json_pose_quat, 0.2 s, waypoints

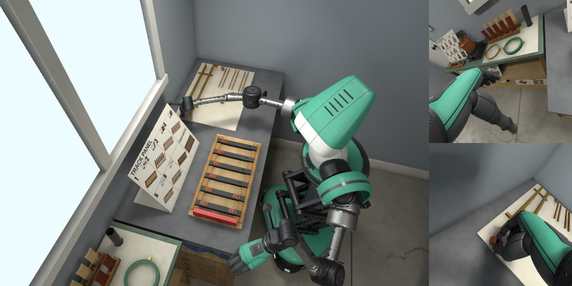R 693 -495 831, 16 -2 -99, -7 -100 1, 2, tips 15 34 124, 16 59 125, 7 43 71, -10 40 63, -21 39 57. L 515 386 1026, 1 -1 -100, -99 -17 -1, 96, tips 15 12 123, 21 -106 124, 4 -106 125, -13 -107 122, -28 -104 102. Base. Camera 662 646 2046, -8 -60 -80, -99 14 0
{"right": {"position": [0.693, -0.495, 0.831], "rotation": [0.007, 0.996, -0.034, 0.081], "gripper": 0.002, "thumb": [0.015, 0.034, 0.124], "index": [0.016, 0.059, 0.125], "middle": [0.007, 0.043, 0.071], "ring": [-0.010, 0.040, 0.063], "little": [-0.021, 0.039, 0.057]}, "left": {"position": [0.515, 0.386, 1.026], "rotation": [0.001, -0.765, 0.644, -0.006], "gripper": 0.096, "thumb": [0.015, 0.012, 0.123], "index": [0.021, -0.106, 0.124], "middle": [0.004, -0.106, 0.125], "ring": [-0.013, -0.107, 0.122], "little": [-0.028, -0.104, 0.102]}, "base": [0.000, 0.000, 0.000]}

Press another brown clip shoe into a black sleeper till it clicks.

{"right": {"position": [0.692, -0.496, 0.840], "gripper": 0.000, "thumb": [0.016, 0.039, 0.123], "index": [0.016, 0.055, 0.124], "middle": [0.007, 0.043, 0.068], "ring": [-0.010, 0.041, 0.061], "little": [-0.021, 0.040, 0.055]}}
